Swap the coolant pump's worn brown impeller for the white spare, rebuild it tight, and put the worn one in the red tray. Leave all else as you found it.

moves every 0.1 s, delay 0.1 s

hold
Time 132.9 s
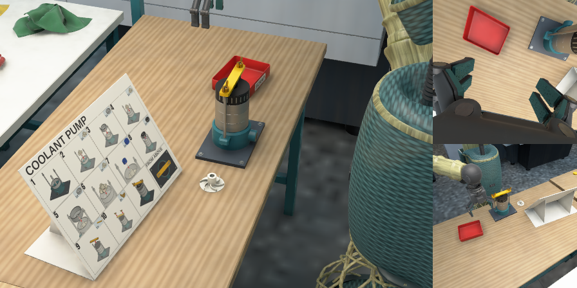C538 R495713681500600499469499405112e610655717

R500500499
hold
Re500497501
hold
Re499494502
R500501500e499493503
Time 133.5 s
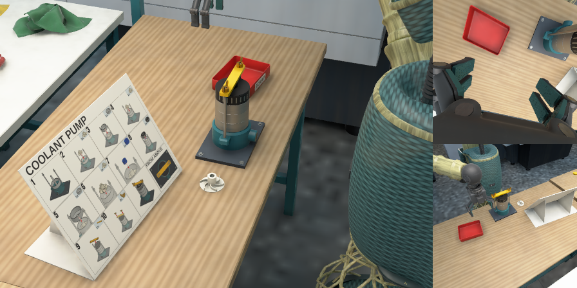C538 R495713681500600499469499405112e610654718

Re499491503
Re499491503
Re499490503
Re499489503
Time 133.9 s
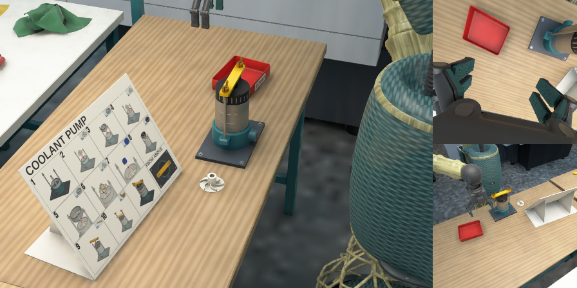C538 R495714681500600499469499405112e609649719

Re498488503
Re498487504
Re497486504
Re497486504
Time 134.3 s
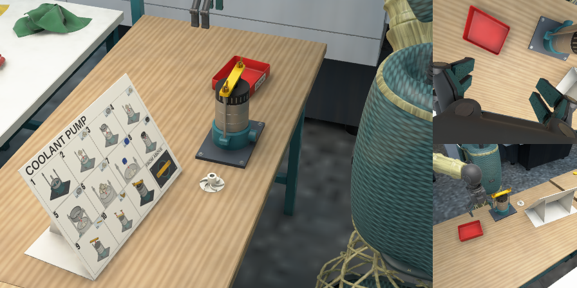C538 R495714681500600499469499405112e608644720

Re497485504
Re497485504
Re497485504
R500501499e496485503
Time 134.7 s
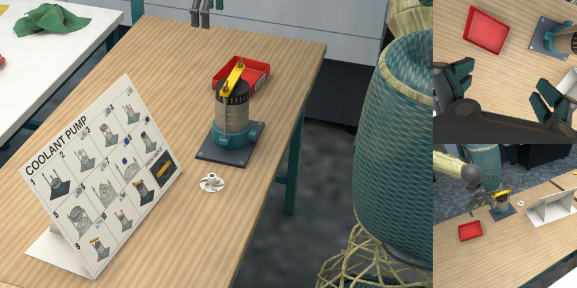C538 R495714681500600499469499405112e607637722

Re496485503
Re496485503
Re496485503
Re496485503
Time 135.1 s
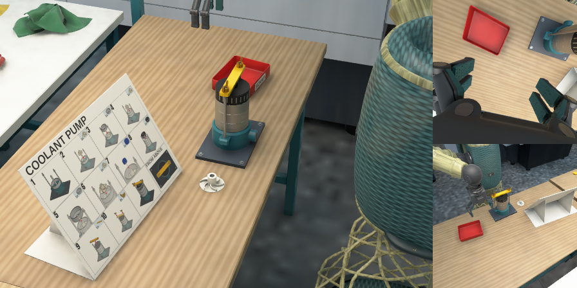C538 R495714681500600499469499405112e605631723

Re496486503
Re496486503
R501499500e496486503
Re496485503
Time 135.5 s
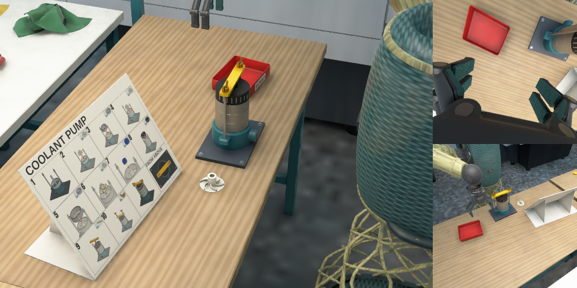C538 R495714681500600499469499405112e603624724

Re495485503
Re494485502
Re494486502
Re494486502
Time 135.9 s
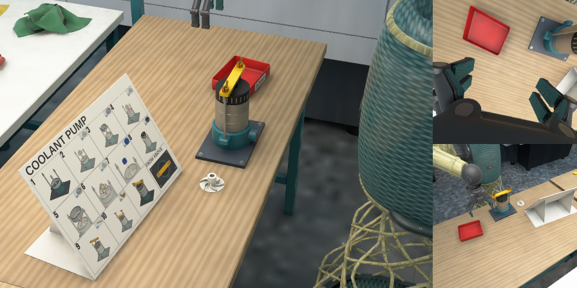C538 R495714681500600499469499405112e601618725

R500499499e494486502
Re495488502
Re496491502
Re497492501
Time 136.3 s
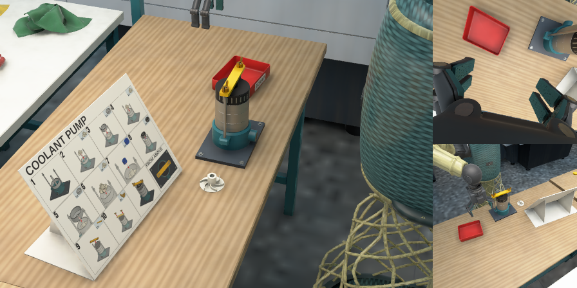C538 R495714681500600499469499405112e598613726

Re498493501
hold
Re499496501
R500499500
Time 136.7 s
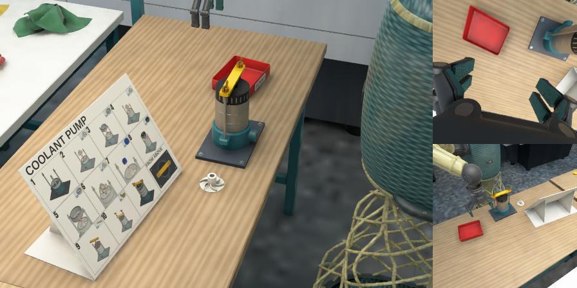C538 R495714681500600499469499405112e597611726

R500498500
hold
hold
hold
Re498493496
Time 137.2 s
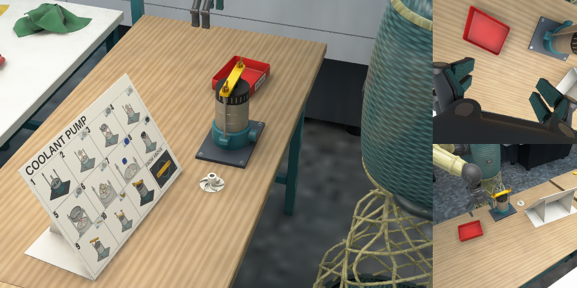C538 R495713681500600499469499405112e597610727

Re496482487
Re495474479
Re495472476
Re495472474
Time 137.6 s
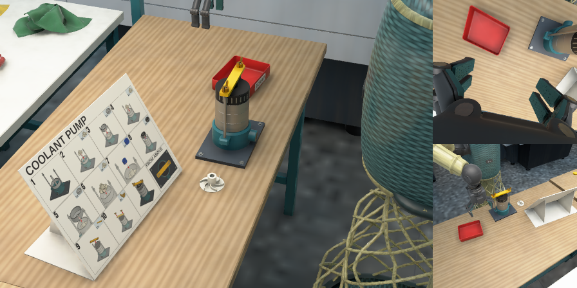C538 R495713681500600499469499405112e595601719

Re494473473
Re493474472
R500498500e493476472
Re493478472
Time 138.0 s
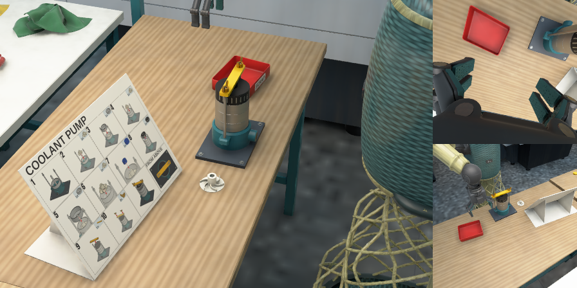C538 R495714681500600499469499405112e593590707

Re494484479
hold
hold
hold
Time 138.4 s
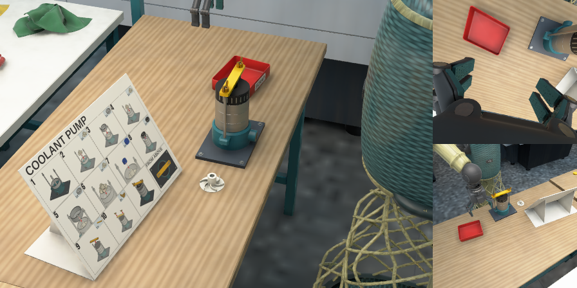C538 R495713681500600499469499405112e591586702

R502499495501496500460
R504498490501491500460
R507497486501486500460
R508497484500483500460
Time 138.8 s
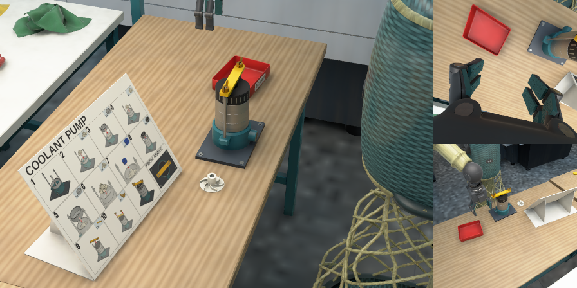C538 R497713678500600500481500402068e592585702

R509497482500481499476
R509497481500481499500
R509497480500481500500e506504508
R509498481499481500500
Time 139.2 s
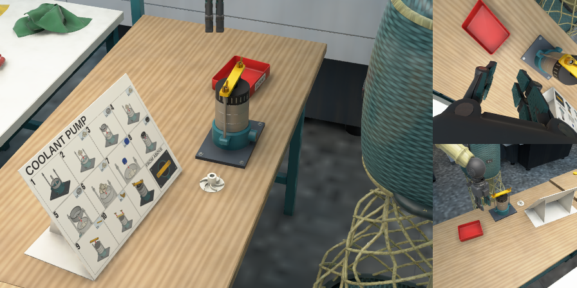C538 R500712670500600501509501400044e594586704

R510498482499481500500
R509498481500481500500
R509498480500481500500
R509498480500481499500
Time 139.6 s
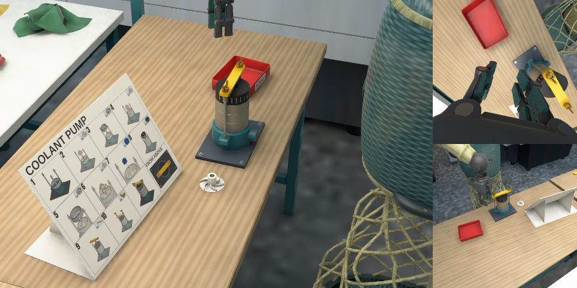C538 R505711662499600500538501407044e595587705

R510499482500481499500e500506506
R509500482500481500500
R509500481499481500500
R509499480499481500500
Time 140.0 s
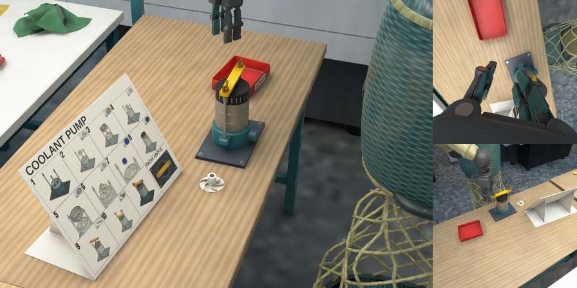C538 R509711654500600500563500422044e595588707

R509499480500481500500
R509500481500481499500e497505504
R509500481500481499500
R509500482500481500500
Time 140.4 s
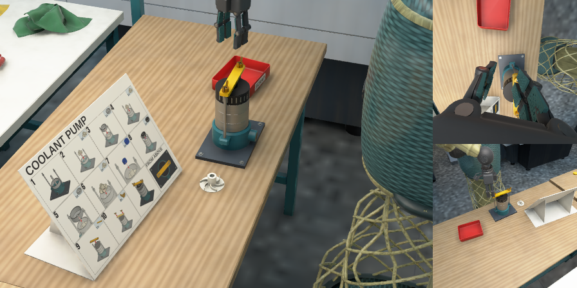C538 R513711646500600501582500443044e594590708

R509500481499481500500
R509500482499483500500
R507500487500487500500
R504500491500491500500e497504503
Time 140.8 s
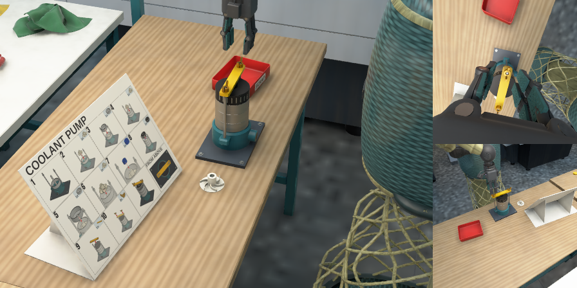C538 R516711639499600500594501465044e593590708

Re497504504
R501500499500499499500
hold
hold
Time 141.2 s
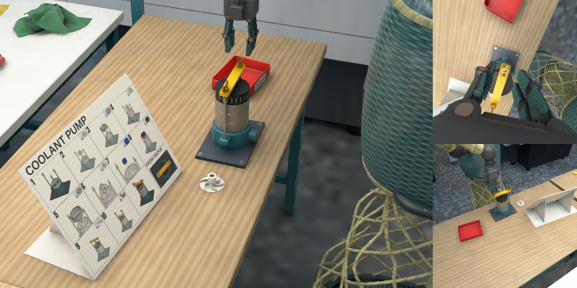C538 R517711638500600500595500469044e592591709

hold
hold
R500510499
R500521498499499500500
R500526498
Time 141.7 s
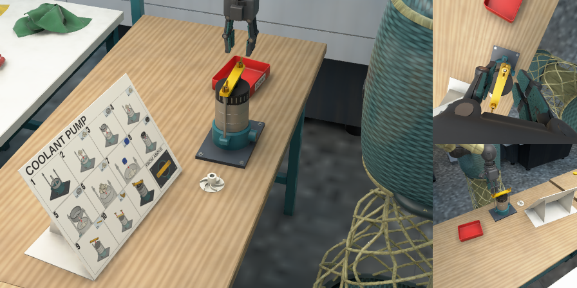C538 R517713637500600500595500469044e589592708

R500524500
R500515500
R500507500
R500503499
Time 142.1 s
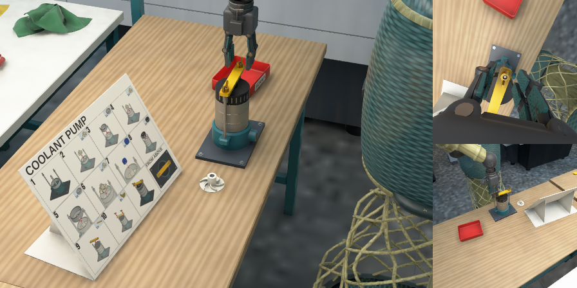C538 R517722637500600500595499470044e585594707

hold
hold
R500499500500500500460
R500499500500500500460
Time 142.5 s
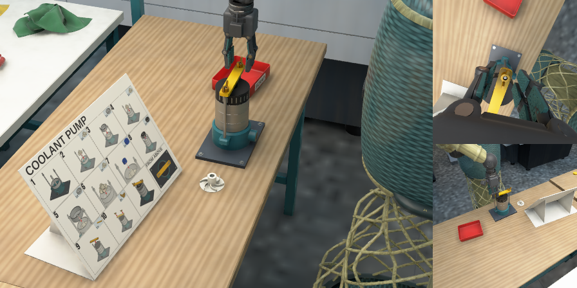C538 R517723637500600500595500470044e585594707

R500500500500500500460
R500500500500500500477
hold
hold
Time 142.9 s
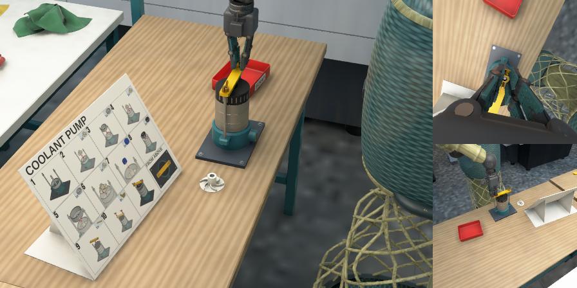C538 R517722638500600500595500470012e585594707

hold
hold
R500500498500477500500e500513512
R500500498500454500500
R500500498500446500500e499526523
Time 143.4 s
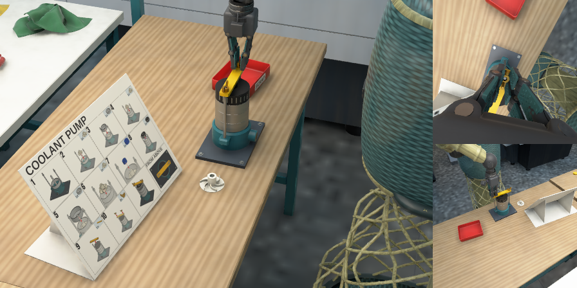C538 R517722638500600500600500493012e585598711

R500500498499449500532
R500500498499467500500
hold
hold
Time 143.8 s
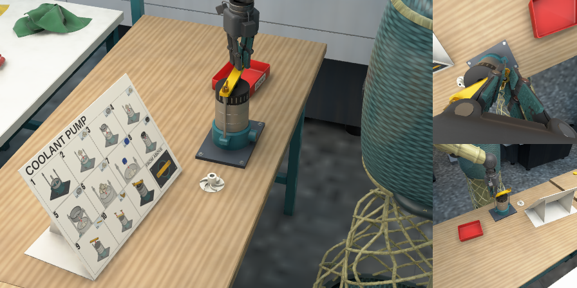C538 R517722638500600500587500549012e585604717

hold
hold
hold
hold
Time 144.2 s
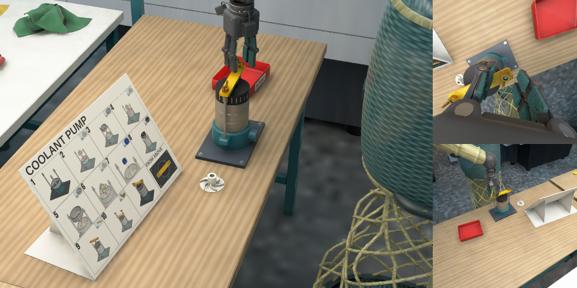C538 R517722637500600500587500549044e585605717

R498500502
R490498511500502500500
R483496520500505500500
R482497518500507500500e502505505
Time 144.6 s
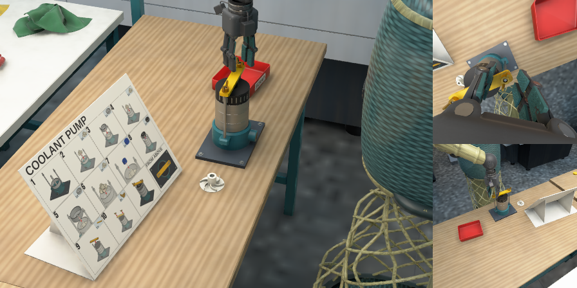C538 R514722640500600500588500547044e586605718

R484499510500507500500e496504501
R482500501501506500500e489500494
R481500494501506500500
R484500490500507500500
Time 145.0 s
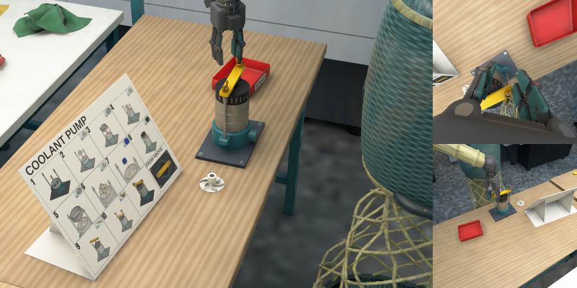C538 R507721644500600500592500538044e582606717

R490500487500507501500
R500499480500506501500
R507499473500506500500
R509499469500507500500
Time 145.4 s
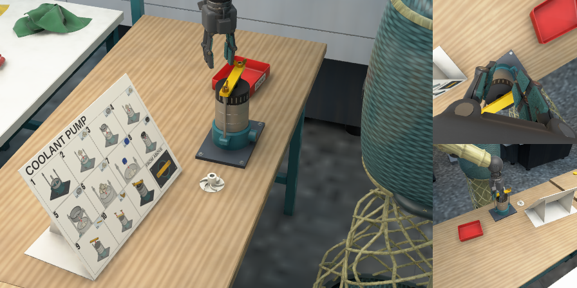C538 R504722637500600500596500529044e576603710

R507499471500507500500e489490483
R509499480500506500500e494493489
R512500490499507500500
R517500498499507500500
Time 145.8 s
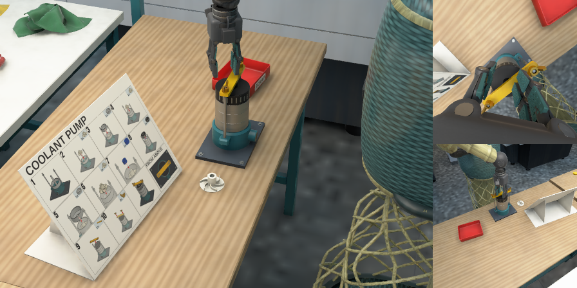C538 R508721627500600500598500520044e574599704

R521500503500506500500
R518499508500506500500
R512499513500507500500
R504500523500507500500e516504515
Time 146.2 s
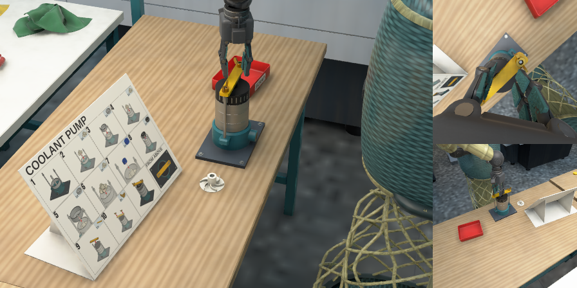C538 R515721629499600500600501510043e580596706

R500500530500506499500e518508519
R500500534500506499500e521507519
R500500533501507500500e520506516
R496499524501507500500
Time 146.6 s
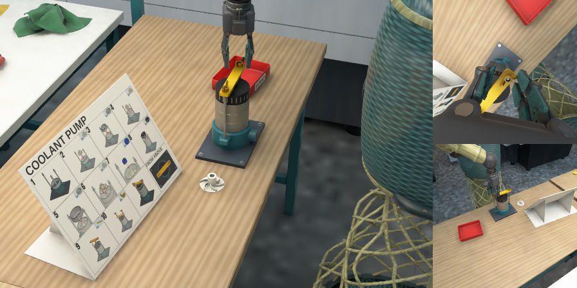C538 R515721642500600499600500500044e589600715

R491499515501507500500
R484500509501506500500
R480500504500506500500
R481500499500507500500
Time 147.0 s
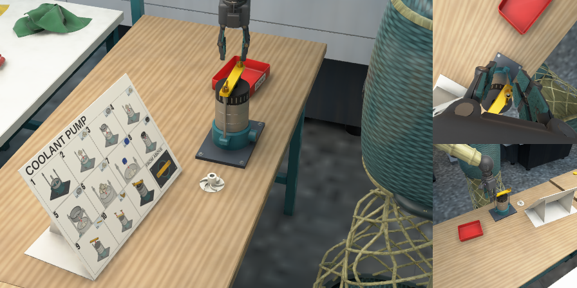C538 R511721648500600500599500490044e588600715

R486500493501507500500
R491499482501506501500
R493499473500506501500e482493482
R493499470500507500500e480493481
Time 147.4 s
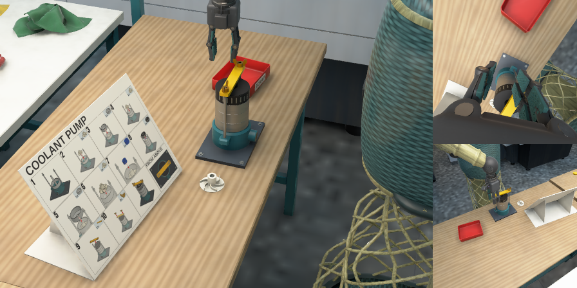C538 R505721643500600500598500480044e581597708

R493500472500507500500e481493480
R498500478500507500500
R505499485500506501500
R514499490499506501500
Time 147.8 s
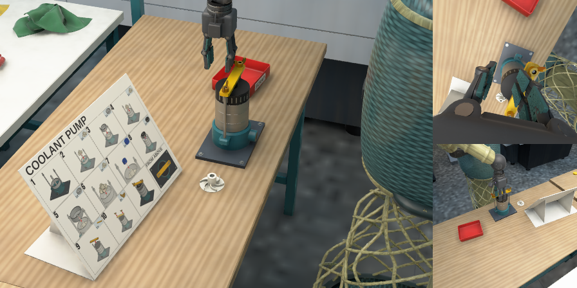C538 R504721633500600500595500470044e575594700

R520499493499507500500
R520499499500507500500
R517500506500506500500
R515500516500506499500e518500513
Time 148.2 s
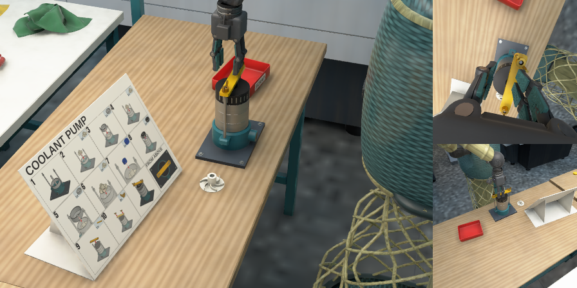C538 R511721631499600500592501461043e580590700

R515500526500507499500e523503519
R516500531500507500500e527503520
R515499529500506500500
R509499522500506499500
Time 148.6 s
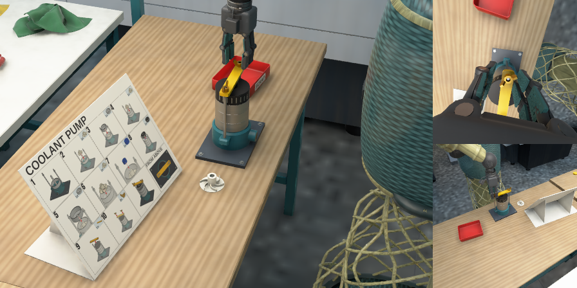C538 R517721642499600499588500452044e591592708

R500499517501507499500
R491500515501507500500
R485500514500506500500
R483500508500506500500
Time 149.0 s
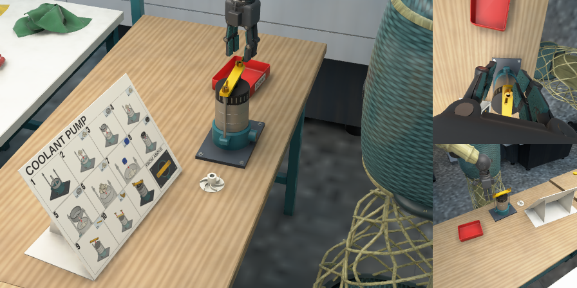C538 R517721650500600500582500443044e593592710

R483500501501507500500e488500494
R483500489501507500500
R482499479501507500500
R480499476500507501500
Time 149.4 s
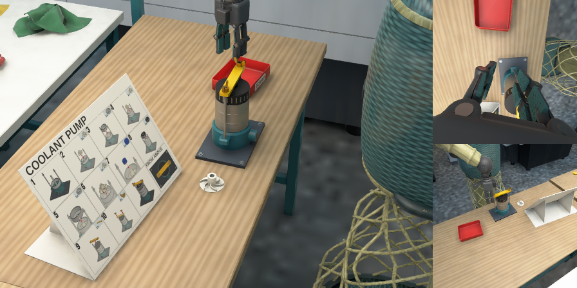C538 R509721649500600500576500436044e586591705

R480500478500507501500
R488500482500506500500
R496499486500506500500e491497490
R501499491
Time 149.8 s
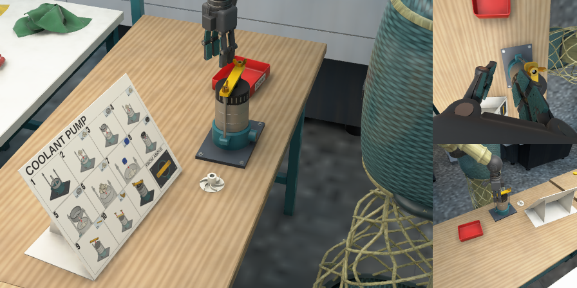C538 R503721640500600500570500428044e578589697

hold
hold
hold
R507500492500503500500
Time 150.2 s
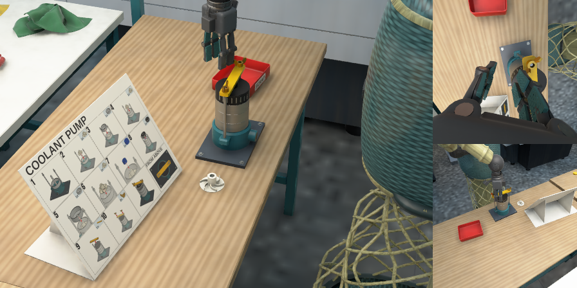C538 R503721638500600500568500427043e578589697

R514500487500506500500
R518499489500507500500
R518499497500507500500
R521500508500506500500
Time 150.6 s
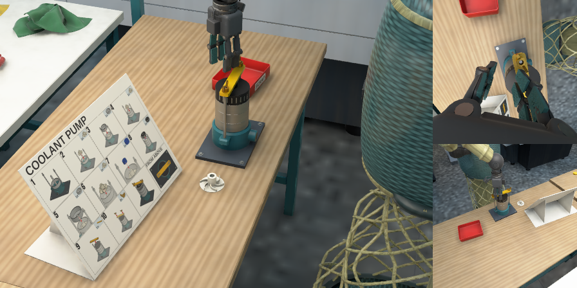C538 R509721635500600500562500421043e580585693

R525500516500506500500e524495512
R529499519500507500500e527496515
R528499518500507500500e527495512
R519500516500506500500e521496508
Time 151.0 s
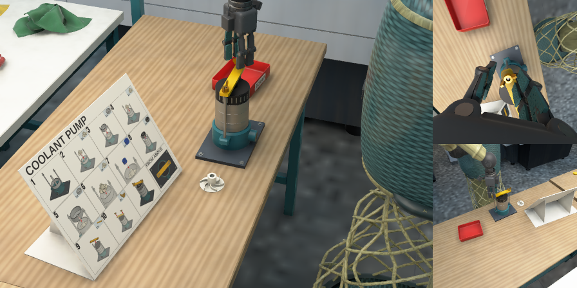C538 R520721641499600500554500416044e591582698

R509500515500506499500
R499499517500507499500
R493500520500507500500
R489500515501506500500
